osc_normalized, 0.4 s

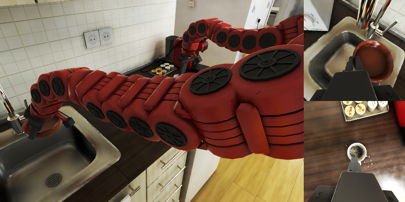R 725 -338 984, 22 -6 -97, -28 -96 0, 0. L 780 421 1005, 50 31 -81, 66 -74 12, 7. Camera 179 453 1459, 58 -58 -57, -71 -71 1

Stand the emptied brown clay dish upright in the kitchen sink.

[0.036, -0.034, -0.056, 0.001, -0.029, 0.007, 0.99, 0.000, 0.000, 0.000, 0.000, 0.000, 0.000, 1.00]
